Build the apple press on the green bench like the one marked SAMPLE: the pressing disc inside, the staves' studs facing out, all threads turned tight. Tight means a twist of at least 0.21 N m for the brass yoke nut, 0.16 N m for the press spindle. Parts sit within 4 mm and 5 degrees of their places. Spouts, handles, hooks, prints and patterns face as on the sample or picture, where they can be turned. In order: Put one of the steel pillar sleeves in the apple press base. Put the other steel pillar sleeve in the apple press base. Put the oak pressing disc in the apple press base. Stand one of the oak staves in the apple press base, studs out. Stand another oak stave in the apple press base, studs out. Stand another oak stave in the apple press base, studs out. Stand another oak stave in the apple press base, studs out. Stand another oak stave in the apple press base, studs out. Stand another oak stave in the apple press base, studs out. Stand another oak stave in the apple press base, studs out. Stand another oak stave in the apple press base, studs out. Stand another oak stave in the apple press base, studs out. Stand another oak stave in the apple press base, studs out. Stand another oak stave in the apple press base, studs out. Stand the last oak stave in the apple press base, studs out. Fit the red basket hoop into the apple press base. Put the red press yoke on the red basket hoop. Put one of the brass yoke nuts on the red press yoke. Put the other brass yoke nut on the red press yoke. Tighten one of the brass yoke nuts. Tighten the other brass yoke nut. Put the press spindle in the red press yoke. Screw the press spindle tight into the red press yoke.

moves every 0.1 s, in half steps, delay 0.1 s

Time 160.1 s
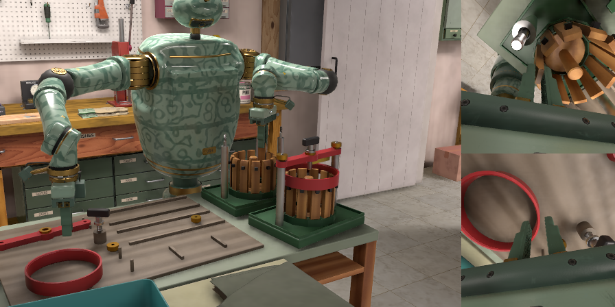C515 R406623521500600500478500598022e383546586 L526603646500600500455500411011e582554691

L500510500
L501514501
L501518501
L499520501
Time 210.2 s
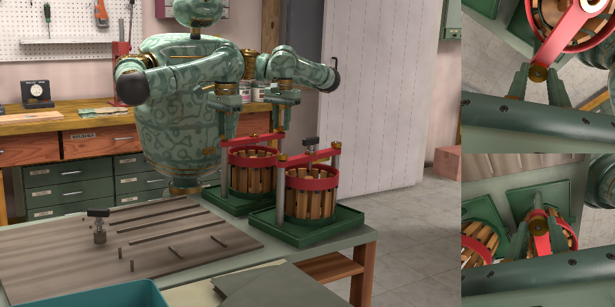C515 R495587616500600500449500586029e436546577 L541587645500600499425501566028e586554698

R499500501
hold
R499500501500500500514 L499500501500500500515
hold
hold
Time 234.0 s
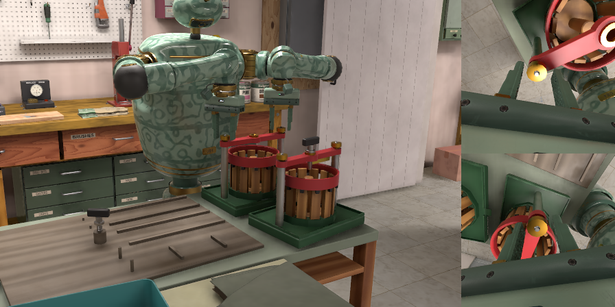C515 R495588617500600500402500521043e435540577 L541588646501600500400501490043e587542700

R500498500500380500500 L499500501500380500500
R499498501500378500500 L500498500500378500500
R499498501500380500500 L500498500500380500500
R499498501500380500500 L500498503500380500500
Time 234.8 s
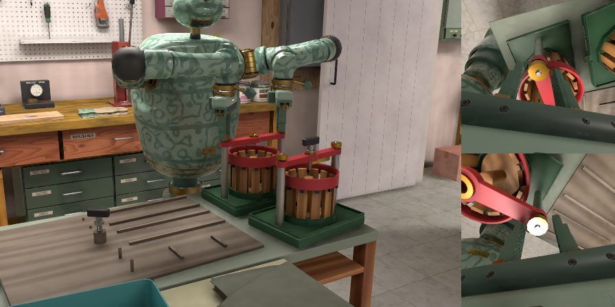C515 R495588617500600500507500400043e434529578 L541588646500600499537499407043e586524702

R500498500500378500500 L499498501501378499500
R499498501500380500500 L499498501501380499500
R499500501500386500500 L500498500500388500500
R501500501500428500500 L500500500500430500500
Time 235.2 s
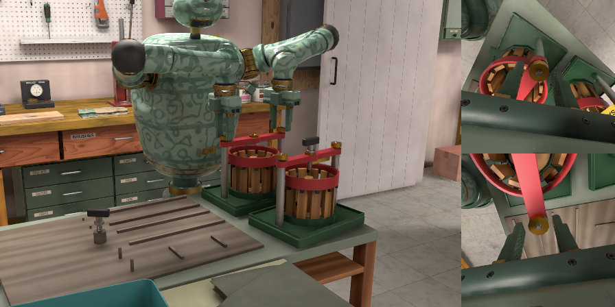C515 R495588617500600500573500431043e434525579 L541588646501600500590499457043e582515702

R501498501500472500500 L500500500500472500500
R500498500
L499498501
hold
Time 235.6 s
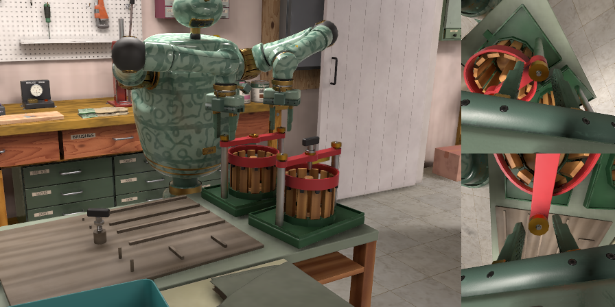C515 R495588617500600500581500441043e434525579 L541588645501600500595499468043e582514702

hold
R499500501500500500460 L500500500500500500460
R499500501500500500460 L500500500500500500460
R499498501500500500460 L497500503501500501473
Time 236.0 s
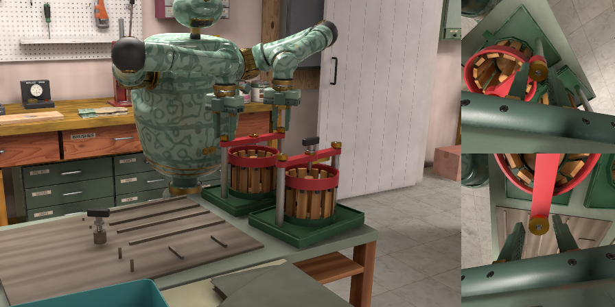C515 R495588617500600500581500441043e434525579 L541588645501600500595499468027e582514702

hold
hold
hold
R499500501500500500470
R497500503
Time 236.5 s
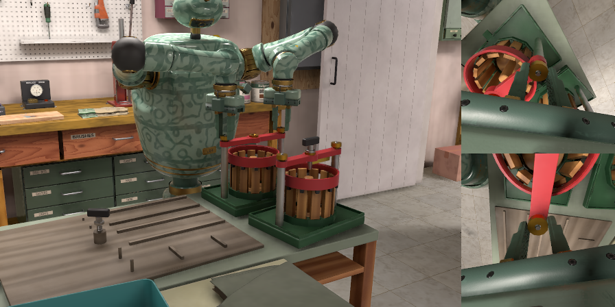C515 R495588617500600500581500441029e434525579 L541588645501600500595499468027e582514702

R497500503500526500500 L497500503499528501500
R497500503500574500500 L497500503499574501500
R497500503500610500500 L497498503500610500500
R497500503500622500500 L497498503501622501500
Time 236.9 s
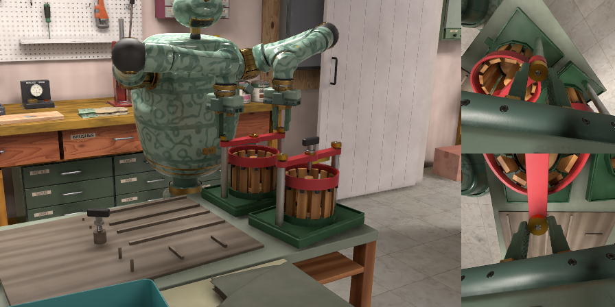C515 R495588617500600500547500412029e434527579 L541588645501600499572499431027e584519702

R499500501500624500500 L496498501501626501500
R499500501500624500500 L496498501500624500500
R499500501500626500500 L496498501500626500500
R497500500500624500500 L496498501501624501500
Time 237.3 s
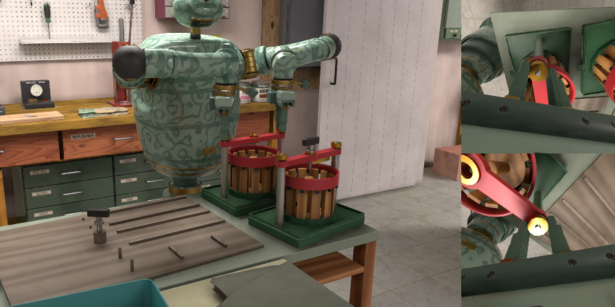C515 R495588617500600500471500404029e434531578 L541588646501600500502500400027e586528702

R497500500500624500500 L497498500501624501500
R497500500499624499500 L497498500501624501500
R497500500499626499500 L497498500500624503500
R497500500500624500500 L497498500499622501500
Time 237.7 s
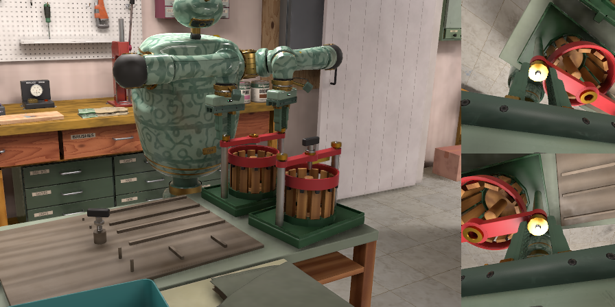C515 R496588617500600500407500462029e435537577 L541588646501600500423501436027e587537701

R496500498500624500500 L497496500499624501500
R496500498500624500500 L494496500499624501500e497550491
R496500498500598500500 L494496500500600500500
R496500498500550500500 L494496500500552500500
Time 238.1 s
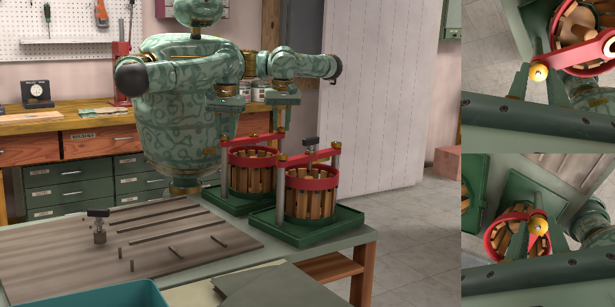C515 R496588617500600500415500552029e435543577 L541588646501600500403501523028e587546700

R496500501500516500500
L496498501500504503500
hold
hold
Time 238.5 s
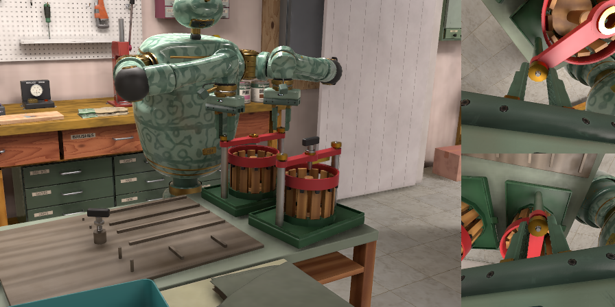C515 R495588616500600500419500558028e435543577 L541588646501600500404501530028e587547700

R497500503500540500500
R497500503500574500500
R497500503500558500500
R496500501500524500500
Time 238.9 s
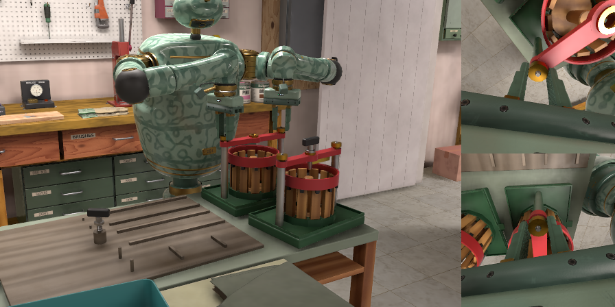C515 R495588616500600500441500581027e436545577 L541588646501600500404501530028e587547700

hold
hold
R497500503500502500516 L496498501500502500515
hold
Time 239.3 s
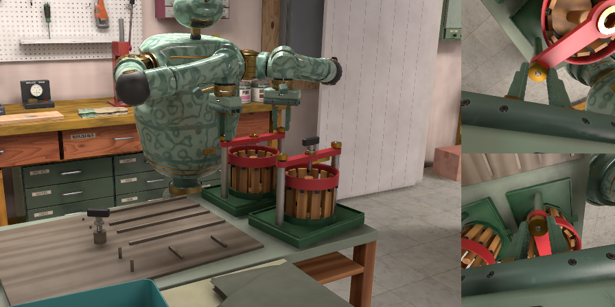C515 R495588617500600500445500583043e436546577 L541588646501600500405501530030e587547699

R499498501500500500500
R500498500
R500498500 L500498500
R496488498 L500490500
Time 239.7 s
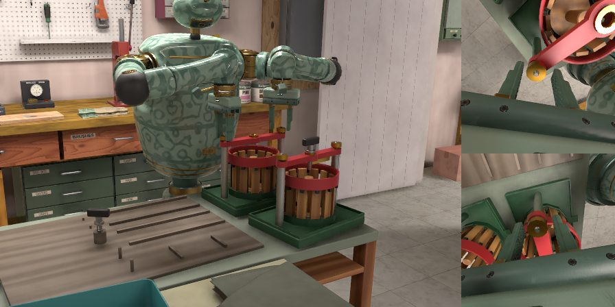C515 R495588617500600500445500583043e436546577 L541587646501600500405501531043e587547699

R490478493500502500500 L501480504
R474472478500506500500 L511470509
R454474461500512500488 L525464518
R432482440500516500500 L542464527
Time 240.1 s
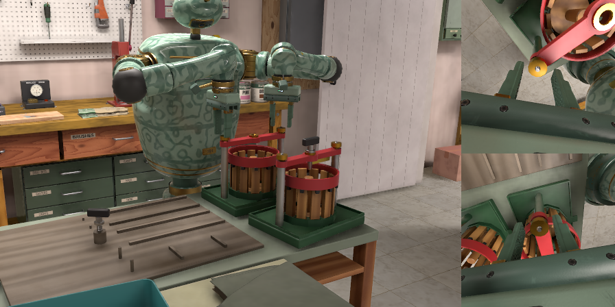C515 R492584613500600500447500585043e429543576 L542583647500600500405501531043e588542702

R413492423500520500500 L557470537
R400502412499524501500 L568478543
R395510407499526501500 L578482547
R396516408499526501500 L579486549
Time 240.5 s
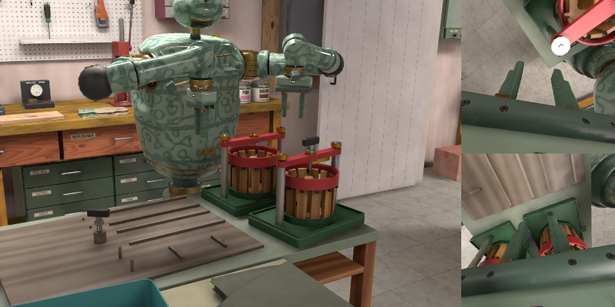C515 R471583594501600500463500593031e401543579 L557577656500600499405501531043e592540717

R398522410499526501500 L577486549
R398532410500526503500 L579486549
R398540410500526503500 L579486549
R402550414499526501500 L578488547
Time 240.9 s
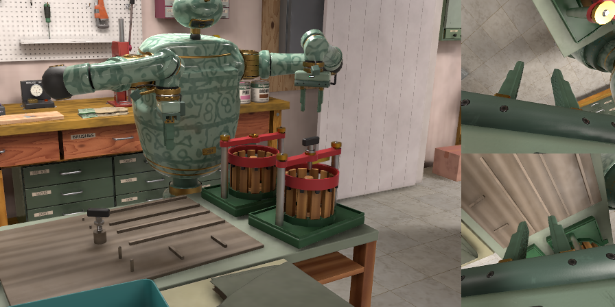C515 R450589576500600500480500598031e380544588 L573574666500600499405500531043e594541732

R402558414499526501500 L579486549
R405560414499526501500 L578486547
R406558415499524501500 L577486546
R413554423499522501500 L570488541
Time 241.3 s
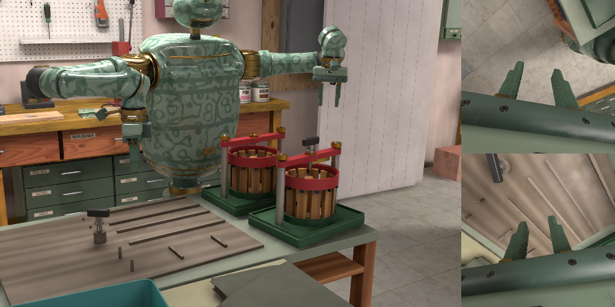C515 R433600560500600501497499600031e369545596 L588572675500600499405500531043e592541744

R427546434499520501500 L558490535
R446534452497514500500 L543492528500498500500
R467522471497510500500 L528496518
R483510485 L514498509
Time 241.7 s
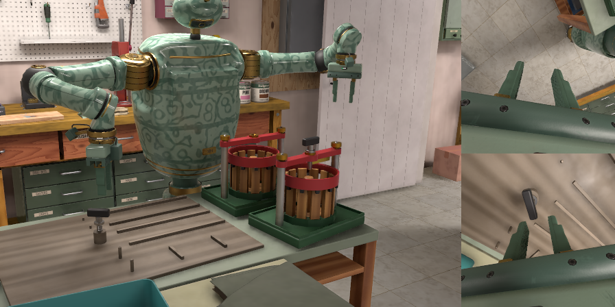C515 R420608548501600500509500600031e367545598 L599570681500600499405500530043e591541749

L503498503501500499500
L500498500
hold
hold
